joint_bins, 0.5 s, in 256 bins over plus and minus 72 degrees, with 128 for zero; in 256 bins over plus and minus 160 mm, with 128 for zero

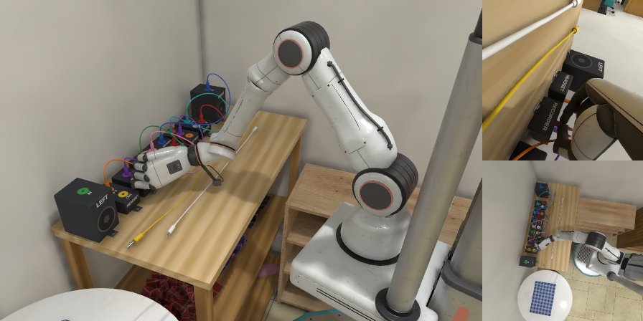R joints -1 36 115 -34 -63 -38, 758 153 900, 94 5 -35, -5 100 0, 0, tips 24 54 154, 26 78 157, 9 64 89, -14 61 80, -31 59 72. Torso joints 503. Base. Camera -112 773 1620, 50 -67 -55, -80 -60 1

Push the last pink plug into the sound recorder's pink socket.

128 126 128 127 129 129 0 127 127 128 128 128 128 128 128 128 128 128 128 128 128 128 128 128 128 128
